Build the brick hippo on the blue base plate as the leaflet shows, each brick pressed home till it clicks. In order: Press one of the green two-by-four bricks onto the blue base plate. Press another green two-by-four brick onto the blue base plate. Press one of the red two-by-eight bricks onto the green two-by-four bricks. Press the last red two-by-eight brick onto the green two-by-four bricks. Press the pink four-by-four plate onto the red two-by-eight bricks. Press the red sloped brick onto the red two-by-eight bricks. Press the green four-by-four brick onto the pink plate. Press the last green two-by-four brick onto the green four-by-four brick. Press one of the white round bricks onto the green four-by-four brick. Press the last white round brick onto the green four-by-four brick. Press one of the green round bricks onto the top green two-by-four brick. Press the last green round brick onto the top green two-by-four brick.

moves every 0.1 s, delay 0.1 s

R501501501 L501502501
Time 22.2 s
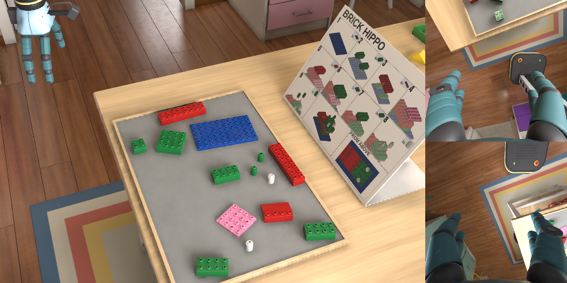C545 R451644293500600500497500600112t519434631i519566631m481566631r481434631e383597265 L410661476500600500502500400111t519566631i519434631m481434631r481566631e336616488

R501501501 B504500495
B514501482
B527503465
B539503449
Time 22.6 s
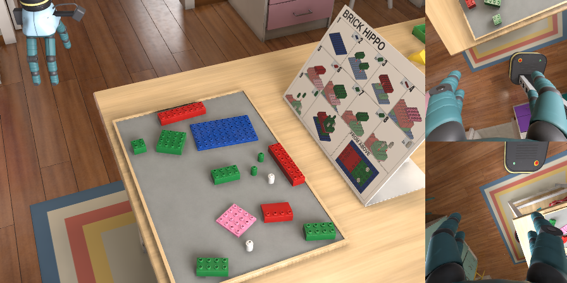C545 R451643289501600500501500600112t519434631i519566631m481566631r481434631e383597264 L416660474501600500498500400111t519566631i519434631m481434631r481566631e341616488

B547503438
R504501500 B552503433
B552503432
B549503436
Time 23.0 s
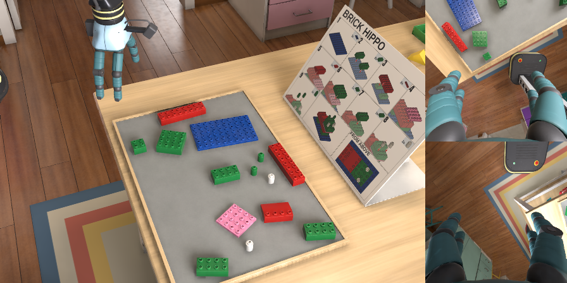C545 R456644273500600500519500598112t519434631i519566631m481566631r481434631e383597261 L455661460500600500480500402111t519566631i519434631m481434631r481566631e380616489

B541503446
B531503462
B517502480
hold
